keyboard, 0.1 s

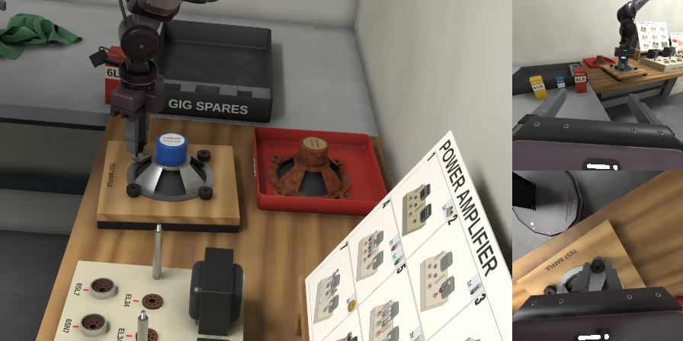R -145 773 1292, 0 100 0, 40 0 92, 25. L -502 678 1590, 93 15 -34, -35 8 -93, 110. Base. Camera 840, 5 53 84, 100 -10 0

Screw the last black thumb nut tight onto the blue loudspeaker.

R> d1 f1 x8
